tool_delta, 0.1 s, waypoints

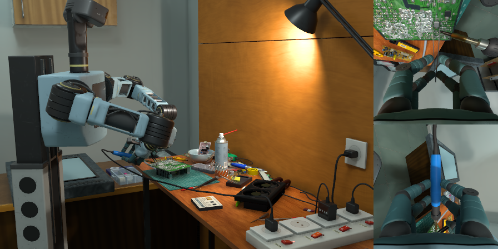R -244 415 1669, -71 46 54, -7 -80 59, 13, tips 18 -14 131, 19 15 130, -19 15 130, -19 -15 130. L -167 427 1797, -37 82 44, -76 0 -65, 8, tips 19 12 130, 19 -12 131, -19 -8 131, -19 8 131. Base. Camera 517, 0 17 99, 100 1 0

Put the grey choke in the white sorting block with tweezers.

R500499499500500500487t500525487i501461472m501461473r501538473 L500501499500501500497t500498500i500502500m500507497r500492496 B500500500
